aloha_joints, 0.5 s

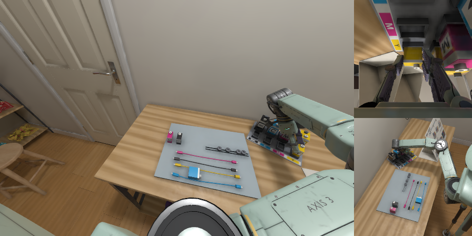R joints 62 110 -109 80 -100 99 -55, 711 -393 60, -24 -61 -76, 93 -37 1, 41. Torso joints 589. Base. Head 19 43. Camera 235 27 524, 69 24 -68, 33 -95 0
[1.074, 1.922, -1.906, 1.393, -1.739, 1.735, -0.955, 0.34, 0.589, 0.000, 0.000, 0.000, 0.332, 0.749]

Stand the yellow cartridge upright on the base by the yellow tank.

[1.074, 1.914, -1.911, 1.396, -1.743, 1.730, -0.947, 0.27, 0.588, 0.000, 0.000, 0.000, 0.332, 0.749]
